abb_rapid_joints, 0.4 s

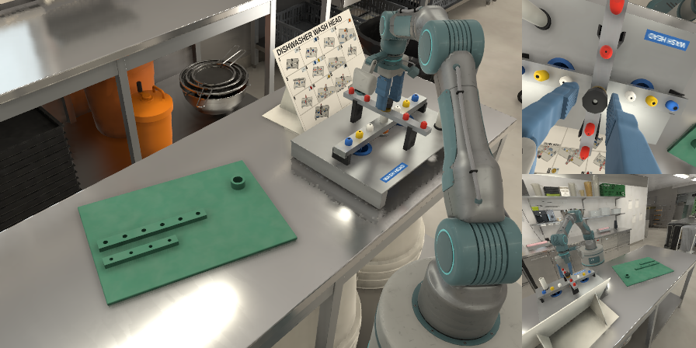R joints 22 48 66 0 66 -38, 673 -254 179, 0 0 -100, -29 96 0, 48. Torso joints 278. Base. Camera -402 640 1041, 69 -32 -64, -42 -91 1
MoveAbsJ [21.6,48.0,65.9,0.1,66.1,-38.4], vmax, fine, tool0;
g_MoveTo 48.3;
Set_torso [277.6];
Set_base [0.0,0.0,0.0];

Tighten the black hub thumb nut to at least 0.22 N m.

MoveAbsJ [23.1,46.9,67.9,0.2,65.2,-94.6], vmax, fine, tool0;
Set_base [0.0,0.1,0.0];
